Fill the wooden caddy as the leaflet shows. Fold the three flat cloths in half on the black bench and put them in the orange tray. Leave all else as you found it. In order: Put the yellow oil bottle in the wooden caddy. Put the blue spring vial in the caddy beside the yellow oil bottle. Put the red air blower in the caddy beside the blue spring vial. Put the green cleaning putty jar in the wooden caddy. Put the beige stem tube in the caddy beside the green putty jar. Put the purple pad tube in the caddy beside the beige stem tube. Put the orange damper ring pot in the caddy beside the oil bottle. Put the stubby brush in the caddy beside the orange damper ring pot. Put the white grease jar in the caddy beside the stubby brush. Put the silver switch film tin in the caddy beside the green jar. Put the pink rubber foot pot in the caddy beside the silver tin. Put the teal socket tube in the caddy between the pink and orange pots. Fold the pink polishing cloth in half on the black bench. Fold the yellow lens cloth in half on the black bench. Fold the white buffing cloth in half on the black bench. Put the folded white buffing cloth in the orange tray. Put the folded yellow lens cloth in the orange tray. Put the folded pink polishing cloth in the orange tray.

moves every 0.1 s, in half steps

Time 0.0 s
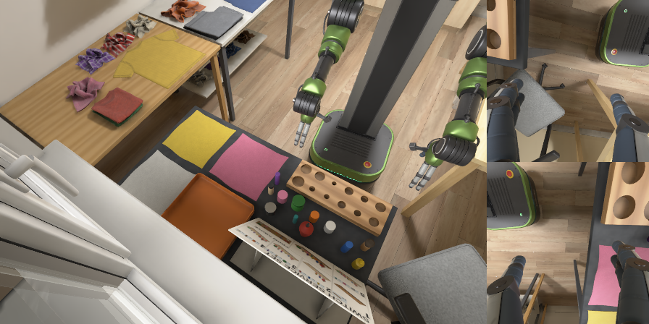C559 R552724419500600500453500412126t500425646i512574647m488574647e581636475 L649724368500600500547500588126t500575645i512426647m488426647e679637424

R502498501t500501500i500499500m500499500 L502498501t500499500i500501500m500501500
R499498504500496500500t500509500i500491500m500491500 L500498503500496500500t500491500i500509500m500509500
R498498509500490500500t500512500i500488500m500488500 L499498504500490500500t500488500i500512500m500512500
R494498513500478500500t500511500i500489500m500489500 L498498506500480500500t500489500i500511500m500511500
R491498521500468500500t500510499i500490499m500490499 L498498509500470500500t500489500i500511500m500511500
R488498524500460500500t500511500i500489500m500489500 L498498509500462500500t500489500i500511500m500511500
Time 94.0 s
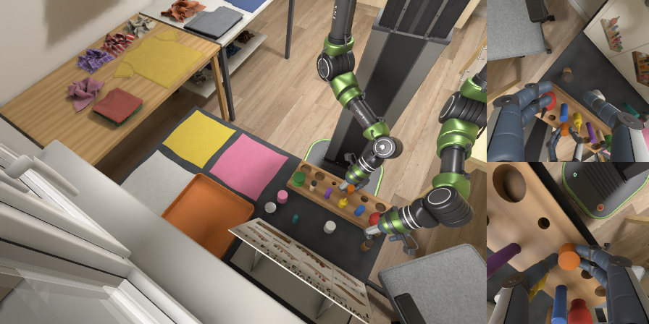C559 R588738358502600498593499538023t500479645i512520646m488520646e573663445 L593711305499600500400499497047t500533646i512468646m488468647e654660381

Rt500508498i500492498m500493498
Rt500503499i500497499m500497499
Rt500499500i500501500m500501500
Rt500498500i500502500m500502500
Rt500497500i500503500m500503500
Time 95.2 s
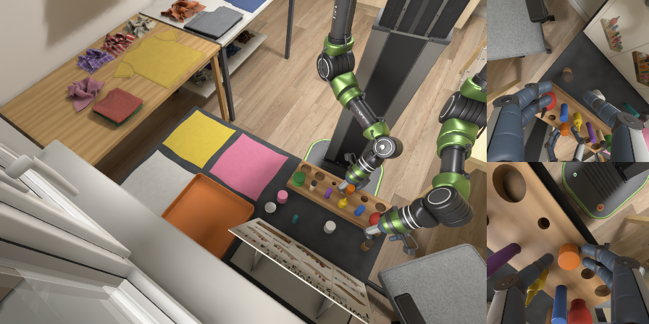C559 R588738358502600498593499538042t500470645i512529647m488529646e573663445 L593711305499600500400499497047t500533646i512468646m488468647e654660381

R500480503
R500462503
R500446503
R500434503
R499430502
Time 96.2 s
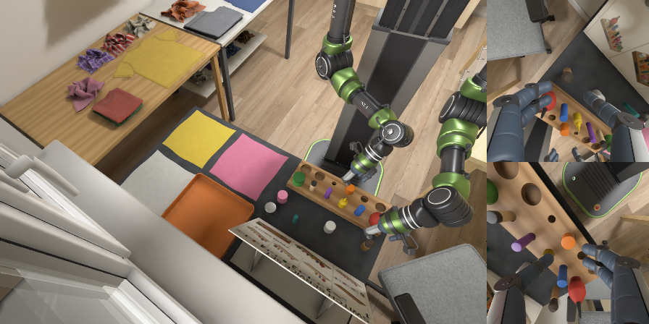C559 R588720358502600498593499537042t500470645i512529647m488529646e572663447 L593711305499600500400499497047t500533646i512468646m488468647e654660381

hold
hold
hold
hold
R486498499500504500500t500493500i500507500m500507500 L500504503
R467498494500508500500t500490500i500510500m500510500 L500512503
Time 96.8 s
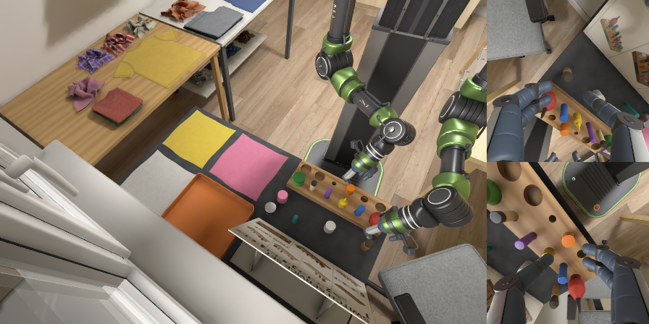C559 R588719358502600498593499537044t500469645i512530647m488530646e572663447 L593711305499600500400499497047t500533646i512468646m488468647e654660381

R439498489500514500500 L499522502
R417498484500518500500i500505500 L499530502
R403498483500522500500 L497536503
R397498481502524501500 L497538503
R394498481502526501500 L497540503
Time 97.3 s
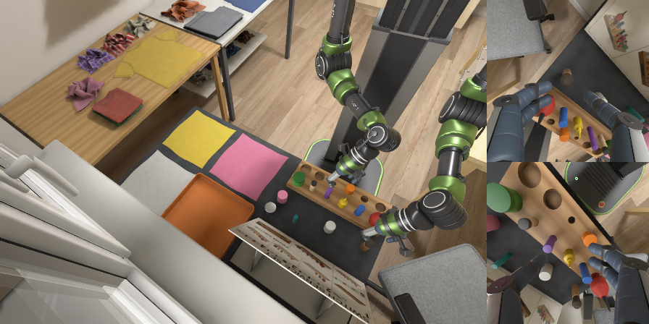C559 R574719355502600498596498526061t500460645i512539647m488539646e571663446 L592717305499600500400499497047t500533646i512468646m488468647e654660381

R394498478500526503500 L499540502
R393500480500526503500 L499540502
R394500481500526503500 L500540503
R394498481500526503500 L500538503
R394498481502526501500 L500540503
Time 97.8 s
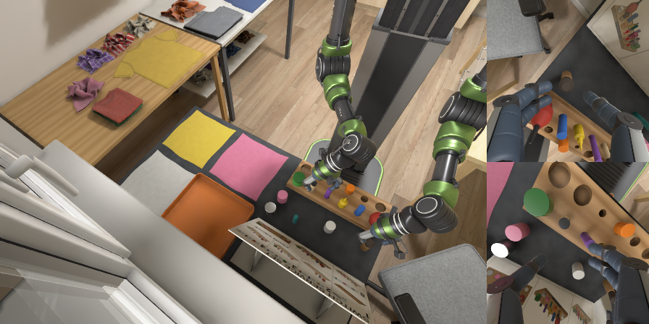C559 R554719351501600499600499509061t500460645i512539647m488539646e569662440 L592725305499600500400499497047t500533646i512468646m488468647e654660380

R393498480502526501500 L502540501
R393498480502526501500 L502540501
R393498480500526503500 L502540501
R393498480500526503500 L502538501
R393498480499526502500 L500538503
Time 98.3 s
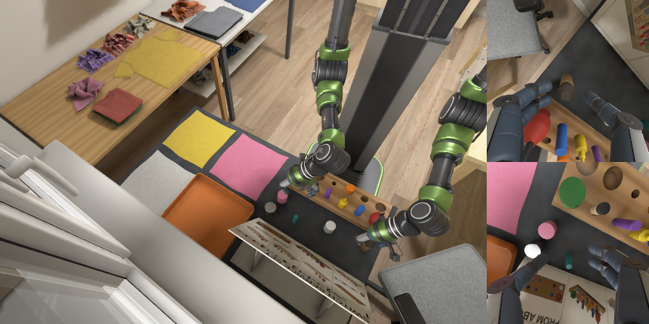C559 R533719347501600499600499492061t500460645i512539647m488539646e565660431 L592733305499600500400499497047t500533646i512468646m488468647e653659379

R394498481500524500500 L500538503
R403498483502524501500 L500538503
R412498485502520501500 L500534503
R428498488500518503500 L502526501
R445498492 L502520501
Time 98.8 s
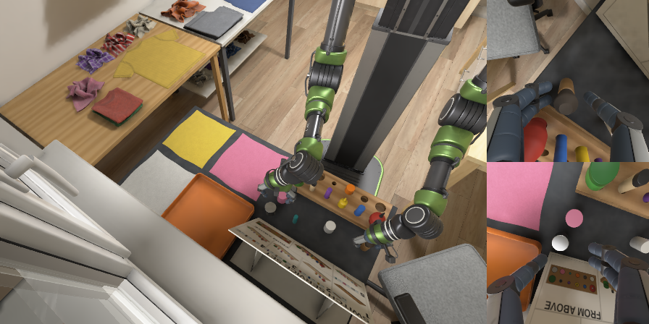C559 R515719343501600500598499478061t500460645i512539647m488539646e559657422 L592740305499600500400499497047t500533646i512468646m488468647e652659378

R467498496499508502500
R483496499
hold
hold
L499498502501500498500
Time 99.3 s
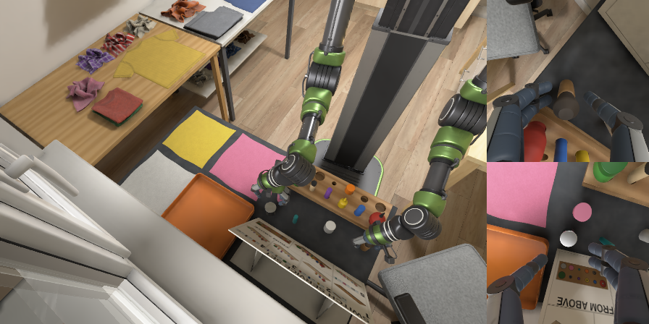C559 R511718343500600500597500474061t500460645i512539647m488539646e557656420 L592741305499600500400499497047t500533646i512468646m488468647e652659377

hold
hold
hold
Lt500495500i500504500m500504500
Li500505500m500505500
Lt500495500i500505500m500505500
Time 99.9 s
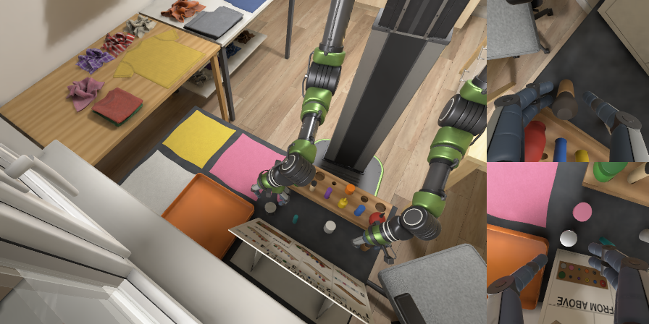C559 R511718343500600499597500474061t500460645i512539647m488539646e557656420 L592741305500600500400500497041t500529646i512471647m488471647e652659377

Lt500494500i500505500m500505500
L502500501t500495500i500505500m500505500
Lt500494500i500505500m500505500
Lt500494500i500505500m500505500
L502498501t500494500i500505500m500505500
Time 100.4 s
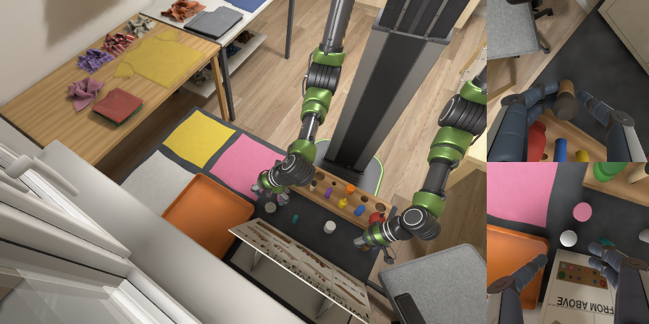C559 R511718343500600500597500474061t500460645i512539647m488539646e557656420 L592741305500600500400500497026t500521646i512478646m488478647e652659377

Lt500494500i500505500m500505500
Lt500494500i500505500m500505500
Lt500499500i500502500m500502500
Lt500496498i500503499m500503499
Lt500492496i500506498m500506498
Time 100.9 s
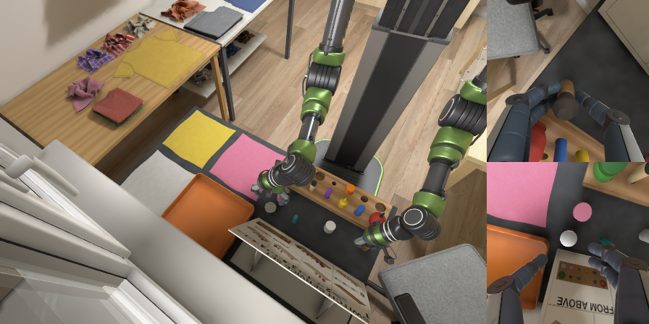C559 R511718343500600500597500474061t500460645i512539647m488539646e557656420 L592741305500600500400500497019t500517646i512481647m488481647e652659377

Lt500488495i500508497m500509497
hold
Li500509497m500509497
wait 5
L499498502
hold
hold
L500486503
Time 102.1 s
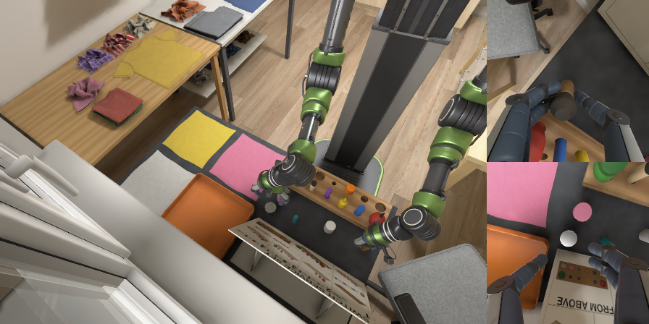C559 R511718343500600500597500474061t500460645i512539647m488539646e557656420 L592741305500600500400500497017t500516645i512482647m488482647e652658377

L500470503
L500450503
L502432501
L502420501
L503416503
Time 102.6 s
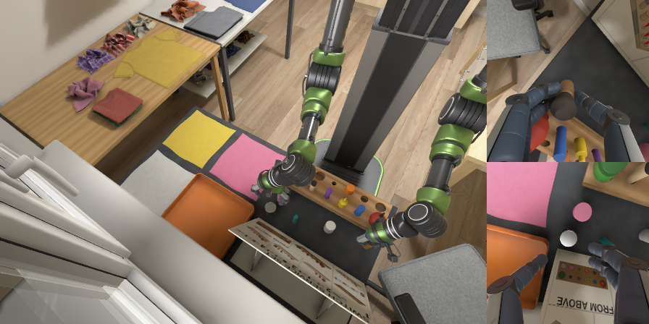C559 R511718343500600500597500474061t500460645i512539647m488539646e557656420 L592733305500600500400500497017t500516645i512482647m488482647e653659379

L501418506
L501422511
L500434523
L499446536500498500500
L500464554500496500500
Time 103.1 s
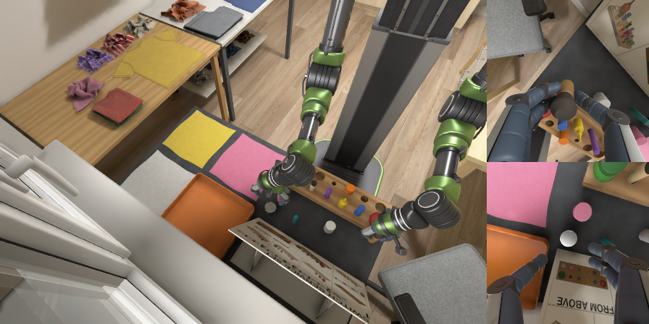C559 R511718343500600500597500474061t500460645i512539647m488539646e557656420 L592719308500600500400500496017t500516645i512482647m488482647e655660382

L500478567500494500500
L499490577498492499500
L499496581498492499500
L500498585500492500500
L502498587500492500500
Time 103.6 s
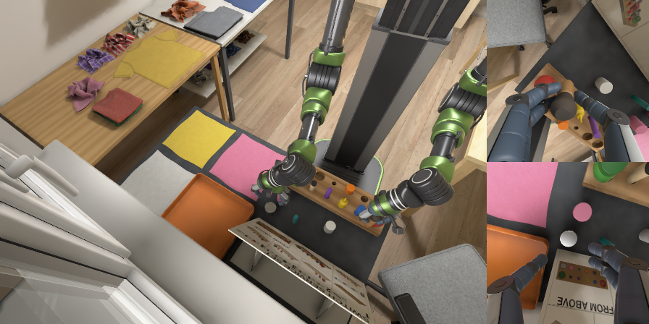C559 R511718343500600500597500474061t500460645i512539647m488539646e557656420 L592716321500600499400500492017t500516645i512482647m488482647e660663393

L506498585502492501500
L512500584
L521500582503494500500t500491497m500509496
L529500578506492499500
L536502573507492498500
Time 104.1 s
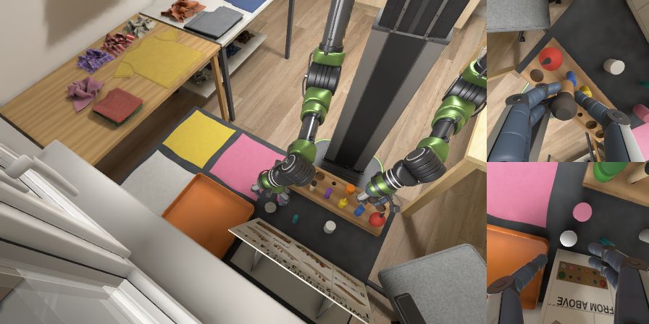C559 R511718343500600500597500474061t500460645i512539647m488539646e557656420 L594716337500600501401500487017t500516645i512482646m488482646e668663404

L538506567508492499500
L536516557508494499500
L531530548
L522546533504498498500
L515562523
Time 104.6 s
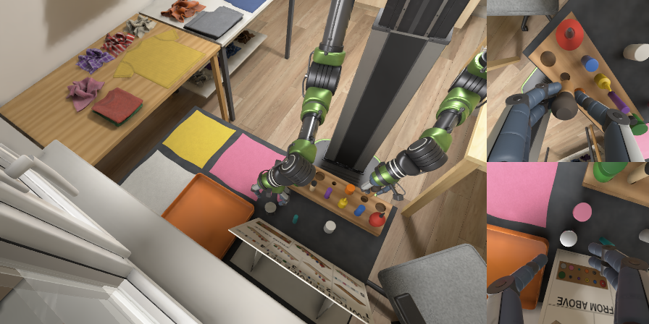C559 R511718343500600499597500474061t500460645i512539647m488539646e557656420 L600720347501600505401502484017t500516645i512482646m488482646e675662411

L507566511
L503566505
L503554503
L502542501
L502526501
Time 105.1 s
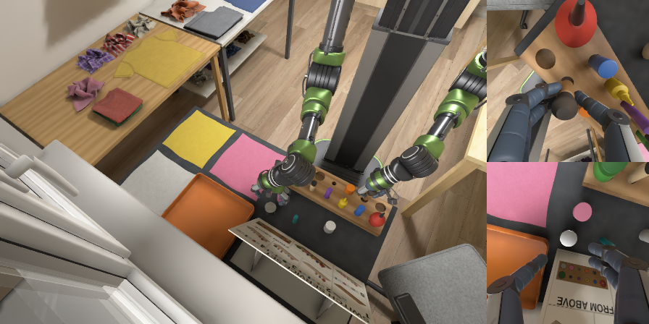C559 R511718343500600499597500474061t500460645i512539647m488539646e557656420 L601732348502600506401503483017t500516645i512482646m488482646e675662411

hold
hold
hold
hold
L500500503497500500500
L499500504493500499500
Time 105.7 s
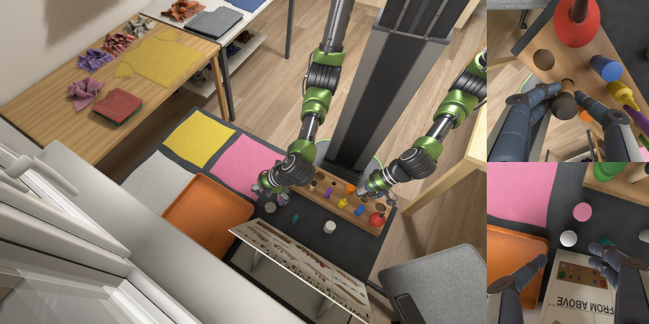C559 R511718343500600500597500474061t500460645i512539647m488539646e557656420 L601734348501600505401502483017t500516645i512482646m488482646e675662411

L499500504488500498500
L499500504488500498500i500510496m500508498
hold
hold
L500498503497500500500
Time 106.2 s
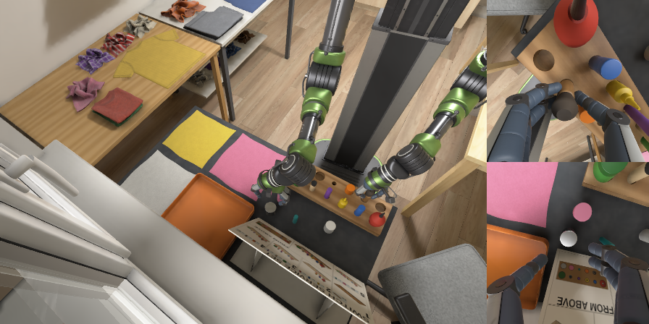C559 R511718343500600499597500474061t500460645i512539647m488539646e557656420 L601734349502600500401502483017t500516645i512483646m488482646e677662412

hold
hold
hold
L500500500
L502502501
L502504501
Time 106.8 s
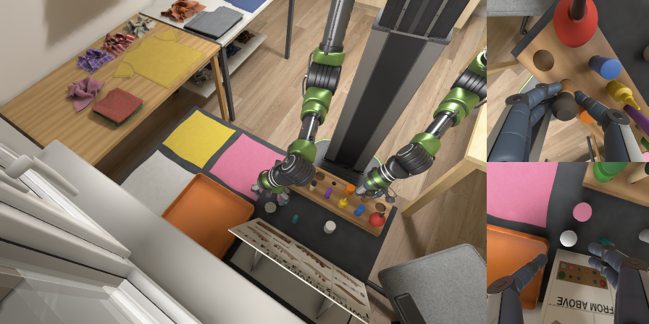C559 R511718343500600499597500474061t500460645i512539647m488539646e557656420 L601734349502600499401502483017t500516645i512483646m488482646e677662412

L500508503
L500510503
L500512503
L500512500
L500512500
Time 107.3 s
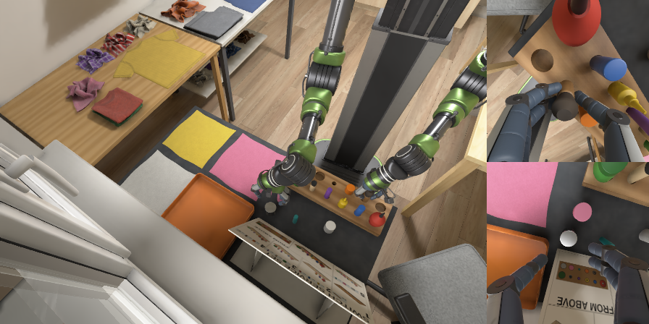C559 R511718343500600500597500474061t500460645i512539647m488539646e557656420 L601736349502600499401502483017t500516645i512483646m488482646e677662412

L500512500
L502512501
L502514501
L502512501
L502510501
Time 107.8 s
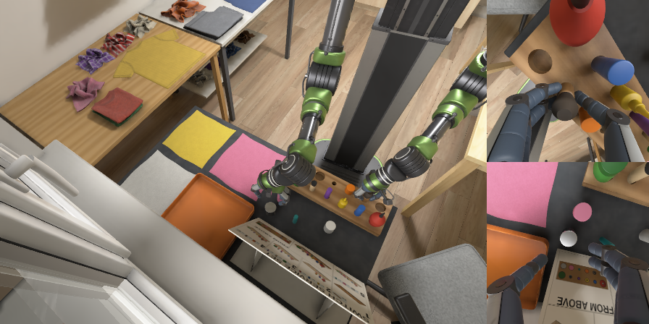C559 R511718343500600500597500474061t500460645i512539647m488539646e557656420 L601739349502600499401502483017t500516645i512483646m488482646e677662412

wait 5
L500502503
hold
hold
hold
Lt500495499i500505499m500504499
Lt500499500i500500501m500500501
L502502501t500502500i500499500m500498500
Lt500503500i500497500m500497500
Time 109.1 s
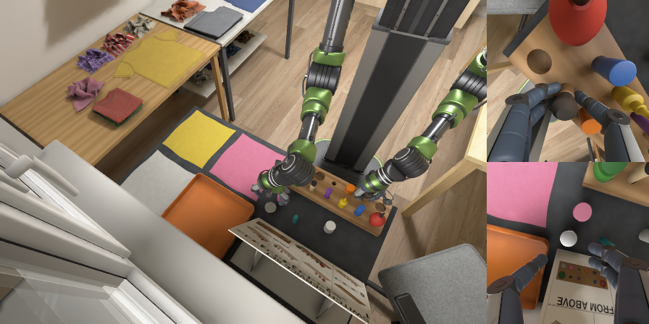C559 R511718343500600499597500474061t500460645i512539647m488539646e557656420 L601739349502600499401502483019t500518646i512481647m488481647e677662411

Lt500504499i500497499m500496499
Lt500509500i500492500m500492500
Lt500511500i500491500m500491500
hold
Lt500505500
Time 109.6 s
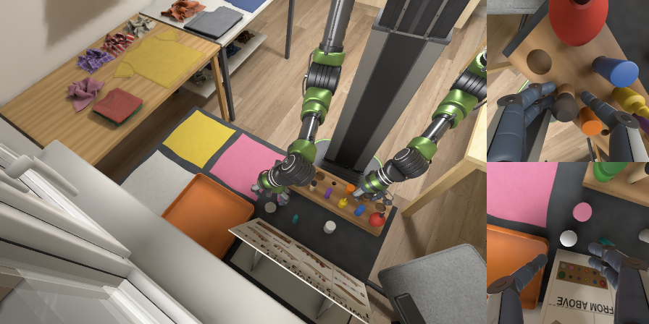C559 R511718343500600500597500474061t500460645i512539647m488539646e557656420 L601740349502600499401502483040t500529645i512472646m488472647e676662411

Li500498500m500498500
L500494503
L500484503
L500468503
L502450501
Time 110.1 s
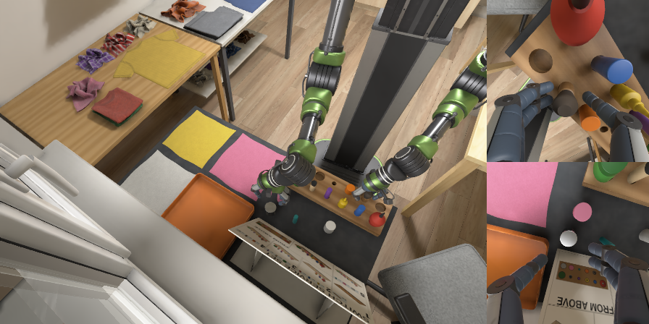C559 R511718343500600500597500474061t500460645i512539647m488539646e557656420 L601737349502600499401502483043t500531645i512470646m488470647e677662412

L500438500
L500430500
L499432502
L499436502
L502444501
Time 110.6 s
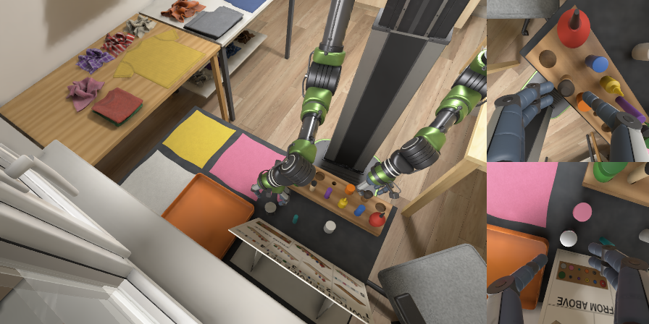C559 R511718343500600500597500474061t500460645i512539647m488539646e557656420 L601725349502600499401502483043t500531645i512470646m488470647e678662413

L502456501
L502470501
L500482503
hold
hold
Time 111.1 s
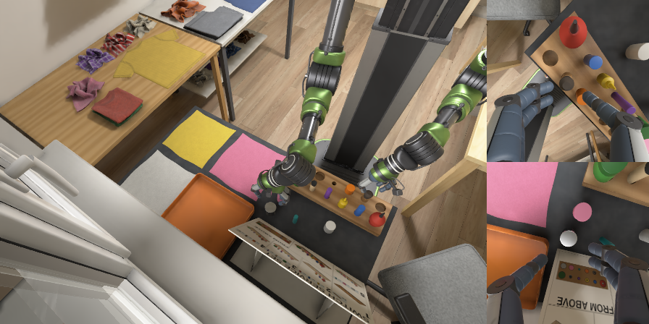C559 R511718343500600500597500474061t500460645i512539647m488539646e557656420 L601720349502600499401502483043t500531645i512470646m488470647e678662413

hold
hold
L489498494t500505500i500495500m500495500
L476498485
L457498473
L442498463
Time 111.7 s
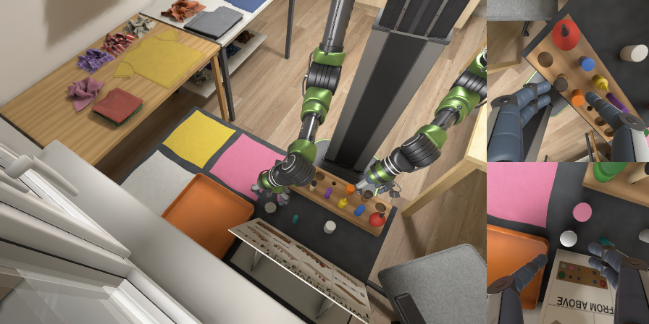C559 R511718343500600499597500474061t500460645i512539647m488539646e557656420 L597720347502600499401502483052t500535645i512466646m488466647e676662411

R500500500 L433498459502500501500
L427498454
L427498454502502504500
L425498452
L427500451
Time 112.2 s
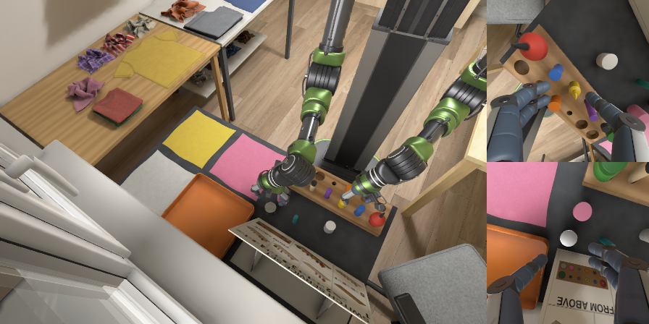C559 R511719342500600499597500474061t500460645i512539647m488539646e557656420 L583720338501600500401501484053t500535645i512466646m488466647e665663400

L428502449
L429504448
L432506447
L434508449
L441514452
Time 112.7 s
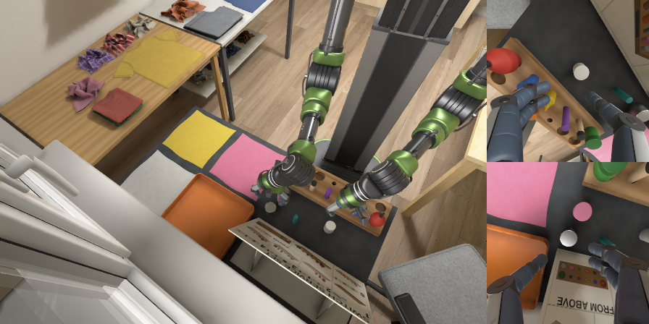C559 R511719342500600499597500474061t500460645i512539647m488539646e557656420 L570721328501600500401501484053t500535645i512466646m488466647e652661389

L452530461
L467546474
L481564485
L492574494
L498578499
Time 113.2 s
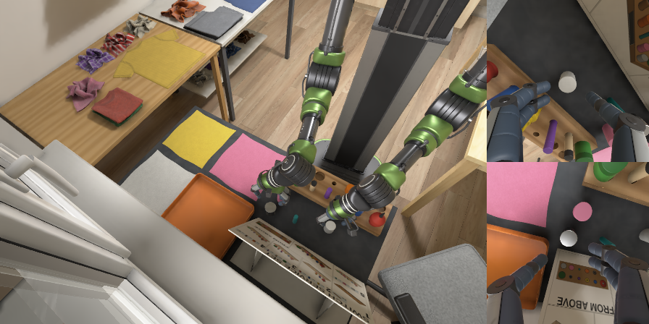C559 R511719342500600499597500474061t500460645i512539647m488539646e557656420 L564732323501600500401501484053t500535645i512466646m488466647e645659382

L502572501
L502560501
L502544501
L502526501
hold
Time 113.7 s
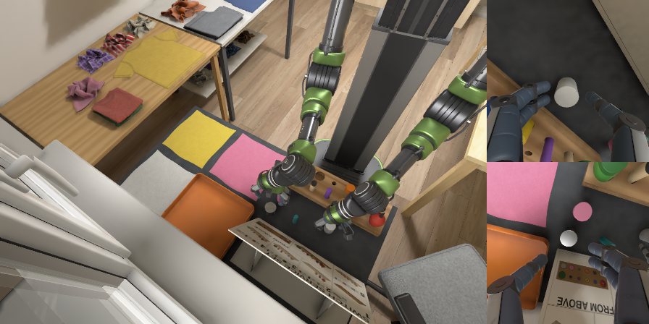C559 R511719342500600500597500474061t500460645i512539647m488539646e557656420 L564742323501600500401501484053t500535645i512466646m488466647e642657380

hold
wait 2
Lt500495500i500505500m500505500
hold
Lt500495500m500505500
Lt500495500i500505500m500505500
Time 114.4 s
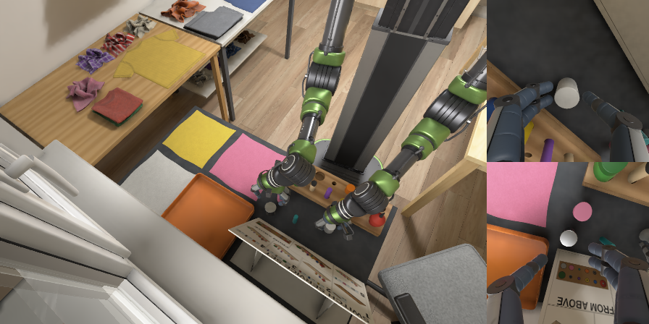C559 R511719342500600499597500474061t500460645i512539647m488539646e557656420 L564742323501600500401501484043t500531645i512470646m488470647e642657380

Lt500495500i500505500m500505500
Lt500495500i500505500m500505500
Lt500495500i500505500m500505500
Lt500495500i500505500m500505500
Lt500495500i500505500m500505500
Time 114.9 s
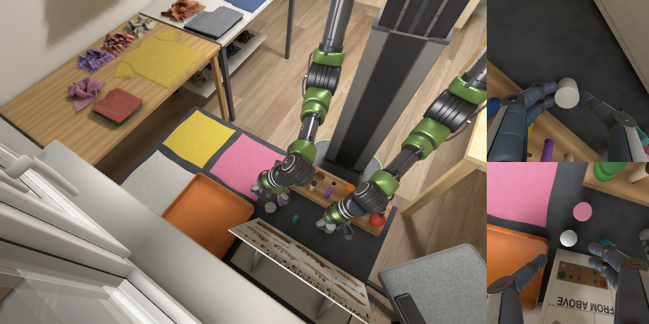C559 R511719342500600499597500474061t500460645i512539647m488539646e557656420 L564742323501600500401501484030t500524646i512477647m488477647e642657380

Lt500501500i500505500m500501500
Lt500496499i500502499m500503499
Lt500492497i500505498m500506498
Lt500487496i500507498m500508498
Li500507498m500508498
Li500508498
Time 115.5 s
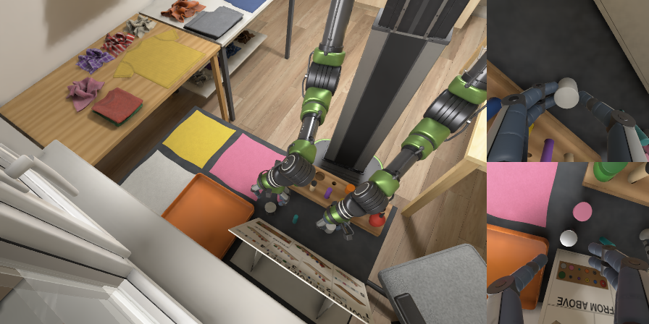C559 R511719342500600499597500474061t500460645i512539647m488539646e557656420 L564742323501600500401501484028t500522645i512478647m488477647e642657380

Lt500490497m500509497
hold
hold
L502486501
L502470501
L502448501
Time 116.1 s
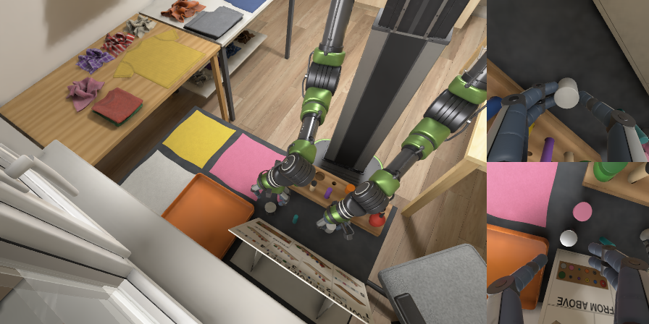C559 R511719342500600499597500474061t500460645i512539647m488539646e557656420 L564741323501600500401501484028t500522645i512478646m488478646e643658381

L500430500
L500418500
L502414501
L505414504
L509418508
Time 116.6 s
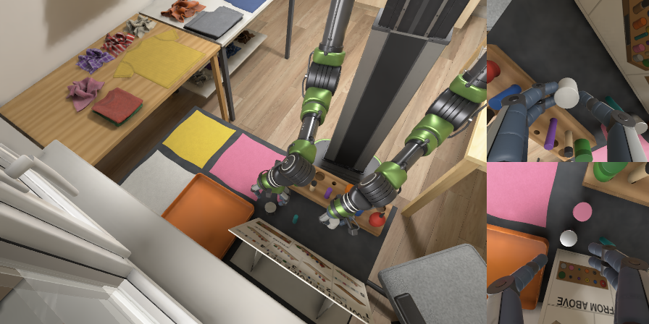C559 R511719342500600500597500474061t500460645i512539647m488539646e557656420 L564727323500600500401500484028t500522645i512478646m488478646e646659383

L521430512
L533446519
L549464529500502500500
L561478536
L571488542500504500500
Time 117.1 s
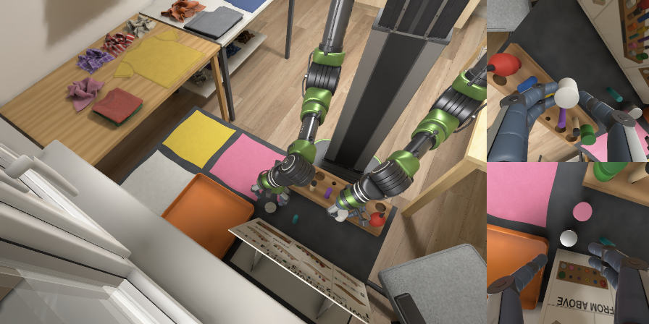C559 R511719342500600500597500474061t500460645i512539647m488539646e557656420 L570717327500600500401500485028t500522645i512478646m488478646e652661388

L574494545
L576496546500504500500
L577496545
L580496541500504500500
L581498540
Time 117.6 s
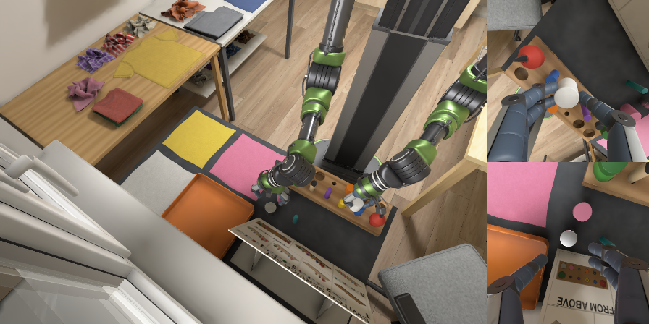C559 R511719342500600500597500474061t500460645i512539647m488539646e557656420 L584716335500600500401500487028t500522645i512478646m488478646e663663398

L582498533
L584498527501502498500
L586498518
L588500512500500497500
L585502510
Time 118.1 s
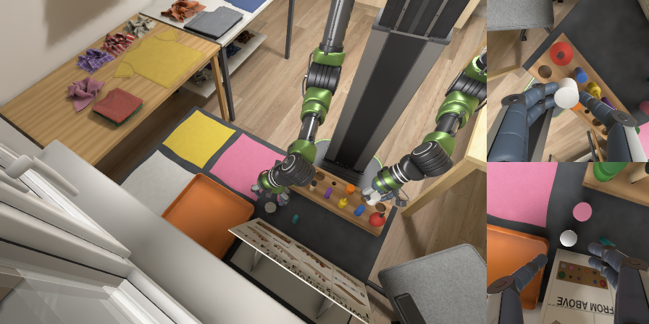C559 R511719342500600499597500474061t500460645i512539647m488539646e557656420 L599716339500600500401500488028t500522645i512478646m488478646e672663408

L582508507501500496500
L567520506
L553534504
L536552503
L522566502
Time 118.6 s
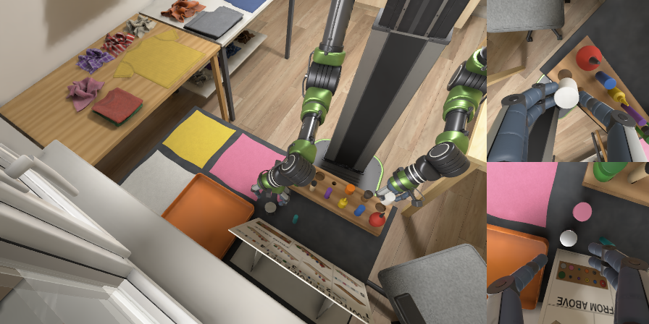C559 R511719342500600499597500474061t500460645i512539647m488539646e557656419 L613720340502600500401502488028t500522645i512478646m488478646e675662415

L512572502498500499500
L506570502
L502558501
L500544503
L500526503
